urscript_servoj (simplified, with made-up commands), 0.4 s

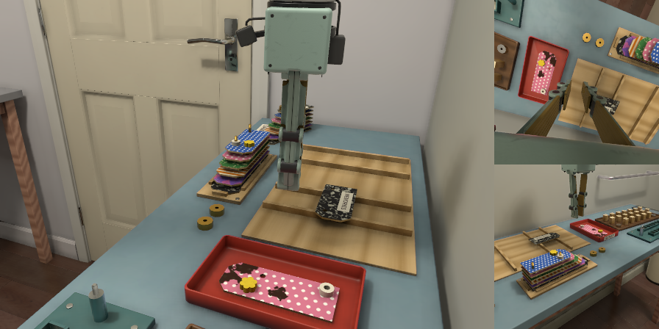R joints -26 31 106 1 43 14, 682 318 1051, -1 1 -100, -18 98 2, 29. Torso joints 145. Camera 808 -215 1302, -32 86 -41, 94 35 1
servoj([-0.4457, 0.5451, 1.8538, 0.0257, 0.7470, 0.2468])
rq_move(213)
set_torso([0.145])

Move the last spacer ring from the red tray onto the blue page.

servoj([-0.3173, 0.5881, 1.7854, -0.0039, 0.7675, 0.1408])
